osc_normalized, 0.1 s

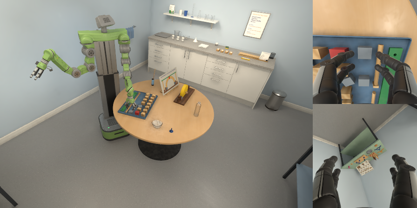R 267 -712 510, 24 -66 -71, 94 -3 34, 126, tips 18 -74 147, 18 74 147, -18 74 147, -18 -74 147. L 502 113 75, 0 0 -100, -67 -74 0, 50, tips 18 33 146, 18 -33 146, -18 -33 147, -18 34 146. Base. Camera 1994 -326 1332, -71 36 -61, 42 91 6

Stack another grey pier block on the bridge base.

[0.000, 0.000, 0.000, 0.000, 0.000, 0.000, -1.00, 0.000, 0.000, 0.000, 0.000, 0.000, 0.000, 0.000, 0.000, 0.000, 0.000, 0.000, 0.000, 0.007, -0.001, -0.047, 0.000, 0.000, 0.000, 0.20, 0.000, 0.000, 0.000, 0.000, 0.000, 0.000, 0.000, 0.000, 0.000, 0.000, 0.000, 0.000, 0.000, 0.000, 0.000]
